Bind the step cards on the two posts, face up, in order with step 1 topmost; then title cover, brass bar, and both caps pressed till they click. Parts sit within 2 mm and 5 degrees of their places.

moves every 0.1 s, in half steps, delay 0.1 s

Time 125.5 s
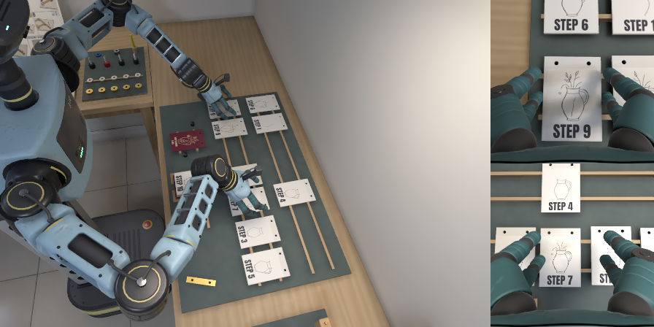C555 R521709362556582514524500403078t519453631i519547631m481548631r481453631e465657282 L497723468556582513522500402078t519547631i519453631m481451631r481549631e406645496

L498482500t500492500i500513500m500515500r500484500
L499462496t500493500
L494438479t500503500i500495499m500503500r500497500
L488426453500500500500
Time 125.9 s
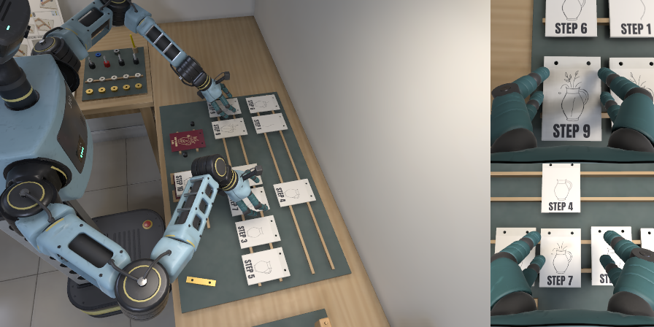C555 R521709362556582514524500403078t519453631i519547631m481548631r481453631e465657282 L497720468556582513522500402059t519539631i519464632m481452631r481547631e406644496

L479434421m500504500r500497500
L474450394m500505500r500495500e534476481
L471466377499500504500t500501499i500498500m500506500e554472469
L470472371499500508500m500507500r500494500
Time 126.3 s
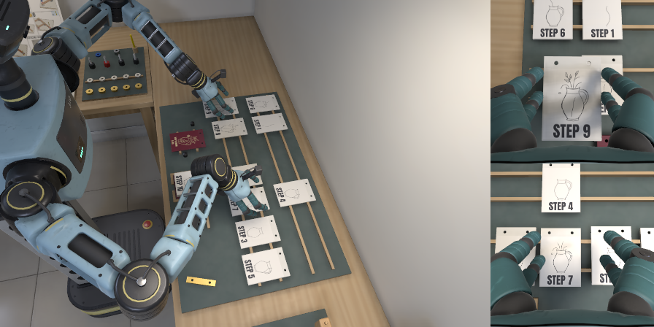C555 R521709362556582514524500403078t519453631i519547631m481548631r481453631e465657282 L494710455556582513522500402073t519544632i519456631m481452631r481548631e407641495

L468474369496500511500r500493500
L468474369496500511500m500508500
L468478371496500511500r500492501
L468480369496500511500m500509500r500491501e575476428
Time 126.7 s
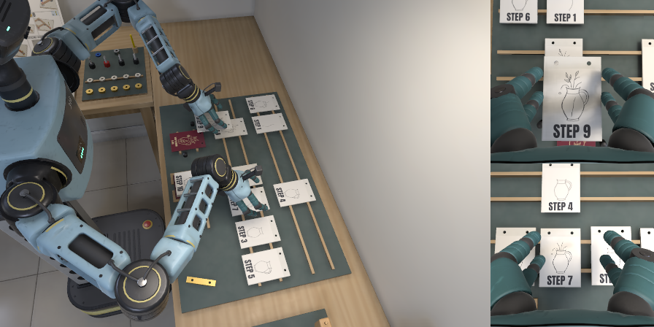C555 R521709362556582514524500403078t519453631i519547631m481548631r481453631e465658282 L489706433551585512523500403074t519545631i519455631m481452631r481548630e418636488

L468486369496500513500e575478418
L468490369498500514500r500490501
L468496369498500512500m500510501r500489501
L468498371496500511500
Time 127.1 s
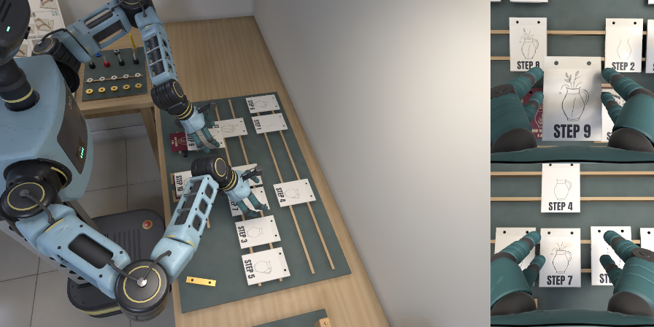C555 R521709362556582514524500403078t519453631i519547631m481548631r481453631e465658282 L484703411545589511523501403074t519545631i519455631m481452631r481548631e431632475

L469500373496500511500r500488501
L472502381496500511500m500511500r500488500
L476512406m500512500r500488500
L483520436m500513500r500487500
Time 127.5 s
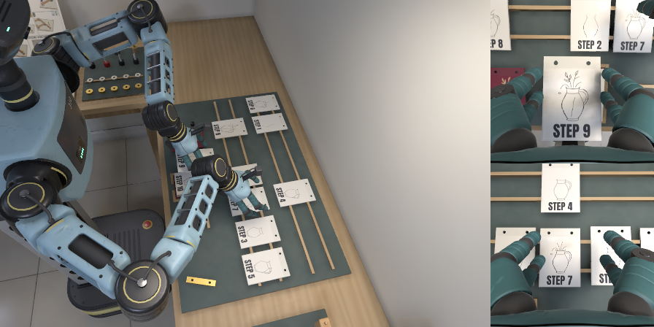C555 R521709361556582514524500403078t519453631i519547631m481548631r481453631e465658282 L479704390539592510523501403074t519545631i519455631m481452631r481548631e441633458

L489518470
L494512489m500514500
Lr500486500
L498500502
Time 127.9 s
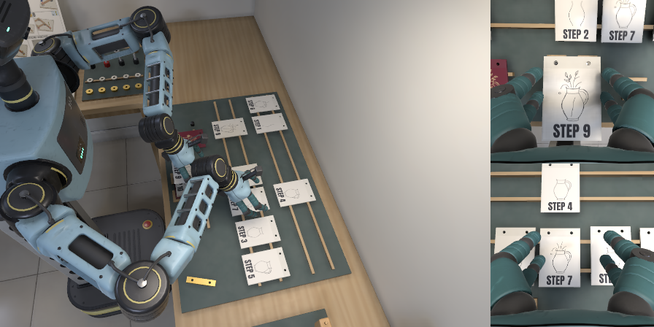C555 R521709361556582514524500403078t519453631i519547631m481548631r481453631e465658282 L477707384538592510523501403074t519545631i519455631m481452631r481547631e444635451

Lm500515500r500485499
Lm500516500
hold
Lm500517500r500484499
L497500504r500484500
Lm500518500r500483500
